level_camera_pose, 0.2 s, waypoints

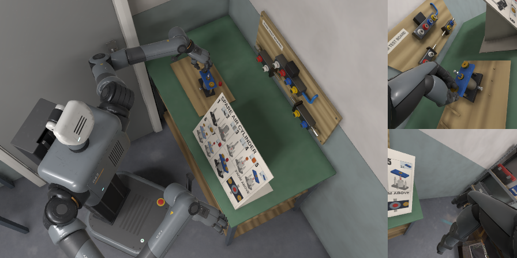R 2 1448 292, 0 100 0, 91 0 -41, 96, tips 17 -13 122, 29 106 124, 6 107 125, -18 107 121. L -26 1621 1036, 1 100 1, -97 1 23, 14, tips 16 -33 124, 24 -57 124, 6 -71 129, -13 -40 67. Camera 1745, -3 91 40, 100 4 0
R500862323500600500591500459096t500500500i500500500m500500500r500500500 L493905509501600501403501523014t500500500i500500500m500500500r500500500

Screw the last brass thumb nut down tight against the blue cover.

R501862323500600500591500459096 L494906508501600501403500524019t500499500i500499501m500491502
